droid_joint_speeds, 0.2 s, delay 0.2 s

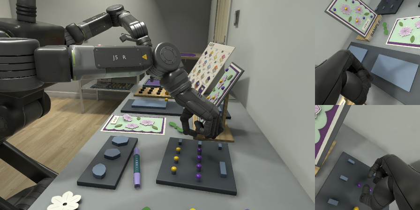R joints 100 41 -91 73 64 -63 49, 693 -281 57, 0 0 -100, 99 -17 0, 7, tips 17 31 107, 18 63 108, 6 43 74, -10 40 66, -22 39 60. L joints 136 47 -124 116 88 -42 36, 503 138 113, 0 -1 -100, -82 57 0, 0, tips 21 -44 80, 18 -46 124, 7 -44 75, -10 -40 66, -22 -39 60. Torso joints 181. Base. Camera 644 -815 325, -11 94 -32, 99 13 3

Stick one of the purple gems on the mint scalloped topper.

[-0.10, 0.00, -0.01, -0.01, -0.08, 0.08, 0.05, 0.92, 0.000, 0.000, 0.000, 0.000, 0.000, 0.000, 0.000, 0.000, 0.000, 0.000, 0.000, 0.000, 0.000, 0.000, 0.000, 0.00, 0.00, 0.00, 0.00, 0.00, 0.00, 0.00, 1.00, 0.000, 0.000, 0.000, 0.000, 0.000, 0.000, 0.000, 0.000, 0.000, 0.000, 0.000, 0.000, 0.000, 0.000, 0.000, 0.000, 0.000, 0.000, 0.00]
